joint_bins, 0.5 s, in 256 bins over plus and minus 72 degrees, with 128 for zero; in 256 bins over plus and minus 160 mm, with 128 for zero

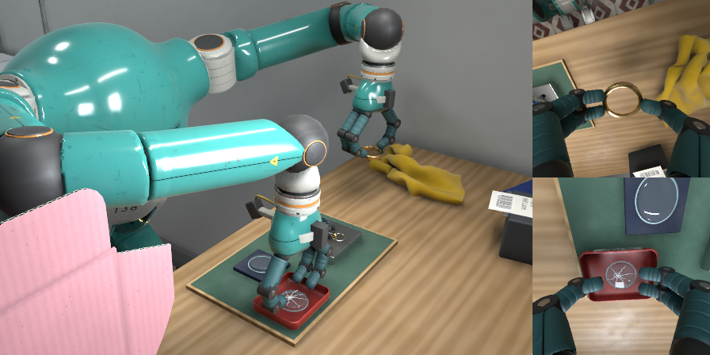R joints 122 52 -81 94 98 -85 -22, 538 -72 24, -1 2 -100, -1 100 2, 43, tips 0 -31 130, 12 29 131, -12 29 131. L joints 112 92 -62 117 -75 96 126, 459 294 104, 0 1 -100, 28 96 1, 44, tips 0 33 131, 12 -28 131, -12 -28 131. Torso joints 311. Base. Camera 870 -577 501, -54 72 -44, 79 61 2

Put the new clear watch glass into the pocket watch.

137 129 130 147 135 126 148 87 128 128 128 128 128 128 128 128 128 129 128 128 128 128 129 128 60 128 128 128 128 128 128 128 128 128 126 128 128 128
